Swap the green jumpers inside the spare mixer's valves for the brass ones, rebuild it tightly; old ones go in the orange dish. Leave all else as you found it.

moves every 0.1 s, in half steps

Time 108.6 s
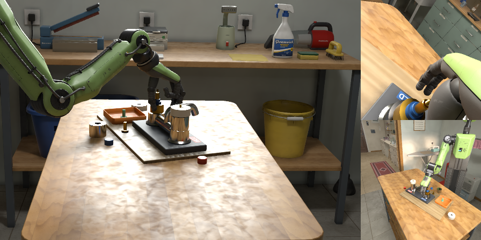C517 R491616674500600500587500549056t506510623i524581625m506581626r490540566e422598615

R531502481500512500500t508498501
R501502497500500500500t507501501
R470500520500488500500t504503501
R463498539500482500500t504504501
R472498550500482500500t506505500
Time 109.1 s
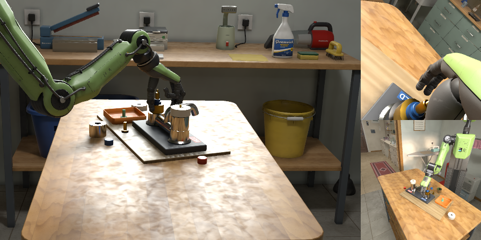C517 R490616676500600500586500551061t511506624i524581625m506581626r490540566e422598617

R486500553500484500500t507508500
R489500521t506510500
R481496465500506500500t503508500
R499496433500520500500t499502500
R552500443502528499500t497498500
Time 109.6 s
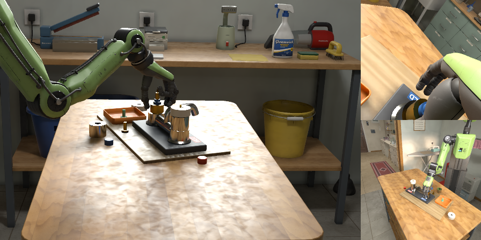C517 R487616675500600500586500552052t518515624i524581625m506581626r490540566e420599615

R564504475500520500500
R520506506500502500500t498499500
R476502529500488500500
R462498542500482500500t502503500
R472500550500482500500t507504501
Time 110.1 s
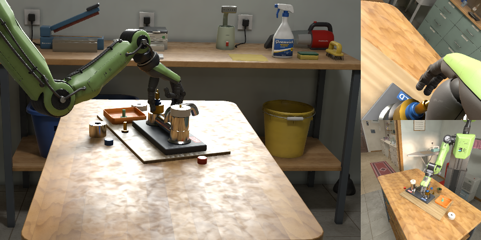C517 R490616675500600500586501551059t508508624i524581625m506581626r490540566e422598617

R487502555502482499500t509507501
R492498537t511510501
R487492501500498500500t507511500
R485492467500506500500t501503500
R489502448500512500500t497499500
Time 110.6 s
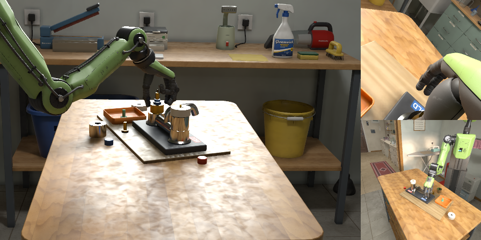C517 R487615680500600500583500556051t519515625i524581625m506581626r490540566e420598619

R495508454500512500500t496497500
R500508477
R502502496500502500500
R501500502
hold
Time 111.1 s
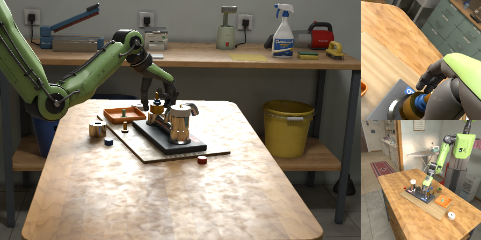C517 R486616674500600500586500551054t515513625i524581625m506581626r490540566e419600614

hold
hold
R500500500
hold
hold
R498500501487474489500t500504500i500498500m500498500
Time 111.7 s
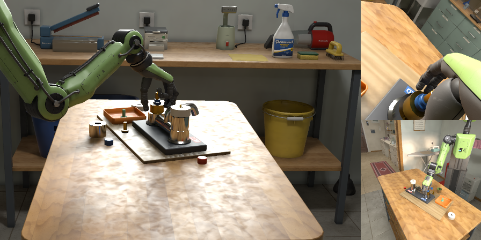C517 R486616673501600499585500552054t515513625i524581625m506581626r490540566e419600614

R496500505473448479500t501514498i500493499m500493498r500500498
R493500507469436472500t500505500i500498500m500497500r499500500
R491500505470438467500t501514498i499492500m500492499r500500498
R491502501474440462500t499497501i500496501m500496501r500500501
R490504499477446462500i500495500m500496500
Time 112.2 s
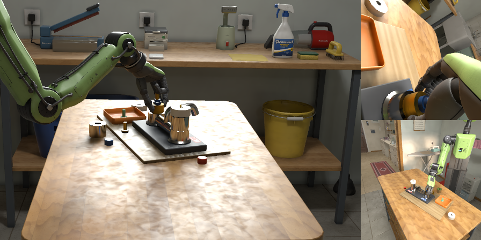C517 R486616674535592483545499589037t516521624i523574626m506573625r490540565e414602614

R496502500486468478500i501500500m500496501
R497504502496490493500m500495500
Rm500495500
R495502503499502503500t501509499i499496499m500497499
R497502502500504504500t502523495i499489498m500491497r500501498
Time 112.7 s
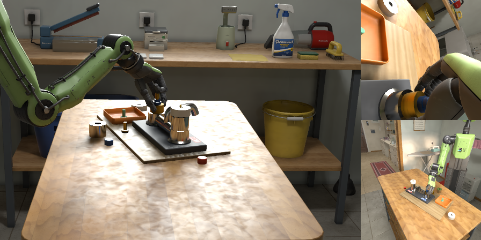C517 R486616674541590484539499592035t515521625i524572625m506569625r490539566e412603614

R498502501501510509500t503534489i498483496m499485494r500500497
R500502500506524517500t504536487i498483495m499484493
R502500499513538525500t505537486i498482495m499483493r501500497
R505498497518548529500r501500497
R506498494520552530500r500500497
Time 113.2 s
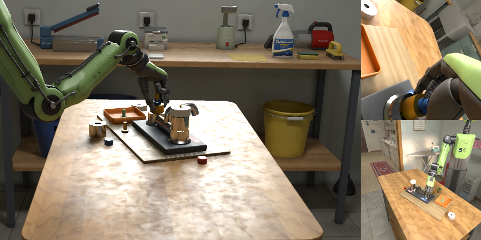C517 R486616675519597486562499578030t508522624i524567625m505568624r490540561e416601616

R508500490524556528500t511538486r500500497
R506500491527558525500
R505502490531560523500t513537486m500482493r500501497
R504502488531558521500
R503504486534556517500
